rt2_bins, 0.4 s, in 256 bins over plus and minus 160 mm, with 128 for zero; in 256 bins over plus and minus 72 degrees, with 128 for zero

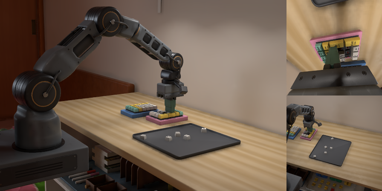R 602 38 48, 1 0 -100, -100 -1 -1, 0. Base. Camera -307 -1103 407, 55 81 -21, 83 -56 2

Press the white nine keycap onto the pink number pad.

0 128 128 136 128 128 128 255 128 128 128
